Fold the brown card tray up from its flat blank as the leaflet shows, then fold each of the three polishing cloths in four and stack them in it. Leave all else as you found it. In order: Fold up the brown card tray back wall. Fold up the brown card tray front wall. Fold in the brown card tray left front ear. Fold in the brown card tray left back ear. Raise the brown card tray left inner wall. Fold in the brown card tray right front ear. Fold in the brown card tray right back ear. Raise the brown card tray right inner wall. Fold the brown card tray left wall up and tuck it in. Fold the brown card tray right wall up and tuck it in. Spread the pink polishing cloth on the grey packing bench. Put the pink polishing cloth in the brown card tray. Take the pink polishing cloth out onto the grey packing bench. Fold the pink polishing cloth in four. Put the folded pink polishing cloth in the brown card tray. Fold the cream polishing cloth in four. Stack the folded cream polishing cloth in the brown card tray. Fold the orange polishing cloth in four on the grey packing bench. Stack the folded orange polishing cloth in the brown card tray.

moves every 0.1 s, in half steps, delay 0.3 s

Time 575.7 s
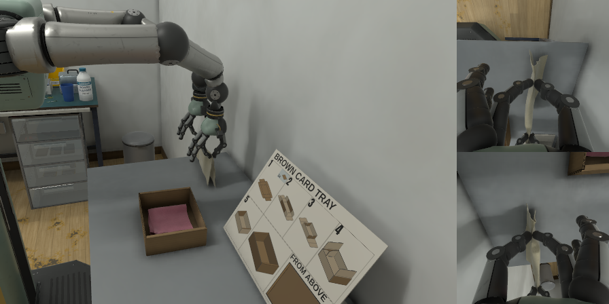C527 R496635507497600499406497467000t500489645i523578645m500506647r477578645e466531446 L480635552498600499594502533000t500511645i523423645m500494647r477422645e413534567

hold
hold
hold
hold
hold
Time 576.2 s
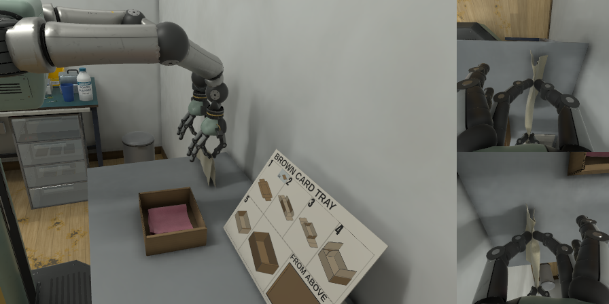C527 R496635507497600499406497467000t500490645i523578645m500506647r477578645e466531446 L480635552498600499594502533000t500511645i523423645m500494647r477422645e413534567

hold
hold
hold
hold
hold
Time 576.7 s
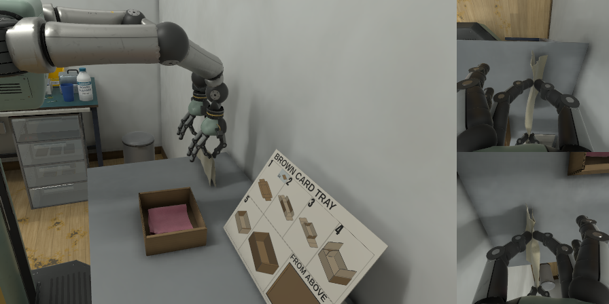C527 R496635507497600499406497467000t500490645i523578645m500506647r477578645e466531446 L480635552498600499594502533000t500511645i523423645m500494647r477422645e413534567

hold
hold
hold
hold
hold
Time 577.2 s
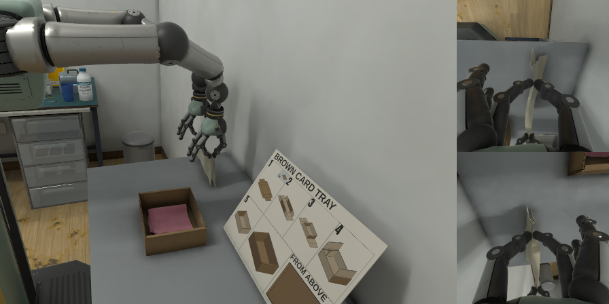C527 R496635507497600499406497467000t500490645i523578645m500506647r477578645e466531446 L480635552498600499594502533000t500511645i523423645m500494647r477422645e413534567

hold
hold
hold
hold
hold
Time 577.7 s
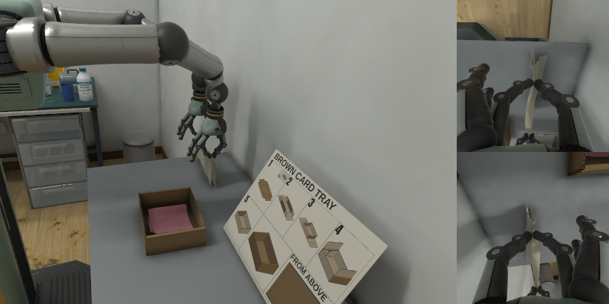C527 R496635507497600499406497467000t500490645i523578645m500506647r477578645e466531446 L480635552498600499594502533000t500511645i523423645m500494647r477422645e413534567

hold
hold
hold
hold
hold
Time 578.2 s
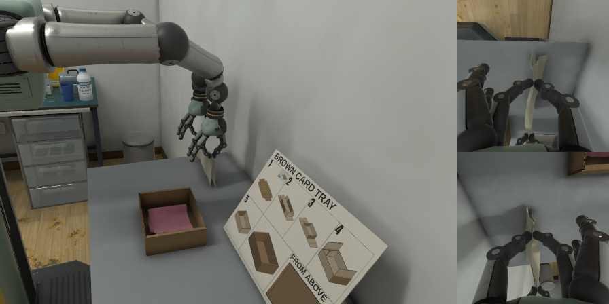C527 R496635507497600499406497467000t500490645i523578645m500506647r477578645e466531446 L480635552498600499594502533000t500511645i523423645m500494647r477422645e413534567

hold
hold
hold
R490474497 L488474497
R481450495 L479450494
R465442490 L463442490500498500500
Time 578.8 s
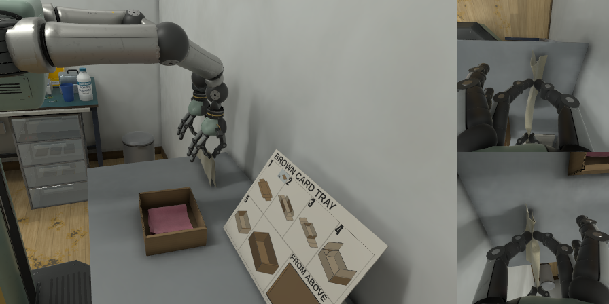C527 R496635507497600499406497467000t500490645i523578645m500506647r477578645e466531446 L480635552498600499594502533000t500511645i523423645m500494647r477422645e413534567

R452452487498498499500 L450452486500498500500
R442470484e502474478 L438470485
R436488484500498500500 L432490483500498500500
R434498482 L433498481e475480530
R434500482499498502500 L431500481499498502500e477476525
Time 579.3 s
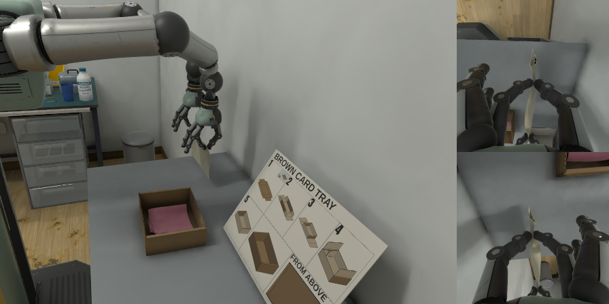C527 R488624505498600499406498466000t500490645i523578645m500506647r477578645e467523439 L471624549499600500594501534000t500511645i523423645m500494647r477422645e407526577

R434498482 L431498481499498502500e477484525
R434498482500498500500 L431500481499498502500
R434498482500498500500 L430500483
R434500482 L430498483500498500500
R433500481499498502500 L431498481500498500500
